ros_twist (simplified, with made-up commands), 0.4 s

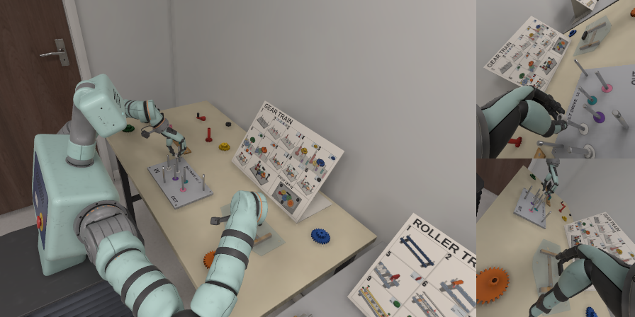R 435 -299 127, 0 0 -100, 57 82 0, 81, tips 13 -10 103, 18 89 104, 3 90 105. L 449 149 103, 0 -2 -100, -87 49 -1, 7, tips 12 -28 104, 20 -48 105, 6 -48 106. Base. Camera 58 -768 807, 49 65 -59, 82 -56 7

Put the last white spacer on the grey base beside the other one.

right_twist: {linear: {x: 0.000, y: 0.000, z: 0.000}, angular: {x: 0.00, y: 0.00, z: 0.00}}
right_gripper: {position: 0.081}
right_thumb: {thumb_x: 0.000, thumb_y: 0.000, thumb_z: 0.000}
right_index: {index_x: 0.000, index_y: 0.000, index_z: 0.000}
right_middle: {middle_x: 0.000, middle_y: 0.000, middle_z: 0.000}
left_twist: {linear: {x: -0.001, y: 0.002, z: -0.028}, angular: {x: -0.03, y: 0.00, z: 0.00}}
left_gripper: {position: 0.000}
left_thumb: {thumb_x: 0.000, thumb_y: 0.000, thumb_z: 0.000}
left_index: {index_x: 0.000, index_y: 0.000, index_z: 0.000}
left_middle: {middle_x: 0.000, middle_y: 0.000, middle_z: 0.000}
cmd_vel: {linear: {x: 0.000, y: 0.000}, angular: {z: 0.000}}
